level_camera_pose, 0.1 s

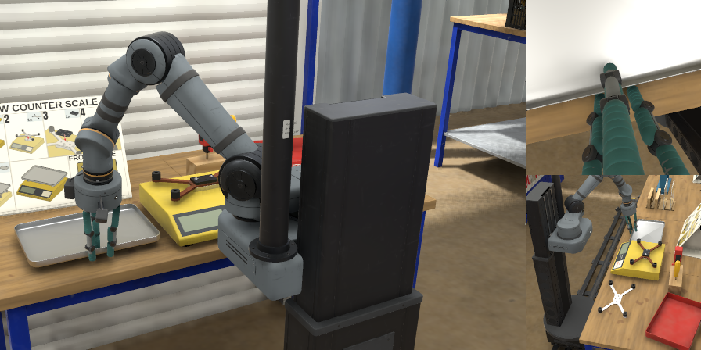R -354 739 1342, -8 98 17, 51 -10 86, 33. Base. Camera 768, 1 37 93, 100 -3 0
R411685586492598517551490586033 B500500500

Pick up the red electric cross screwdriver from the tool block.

R411683586
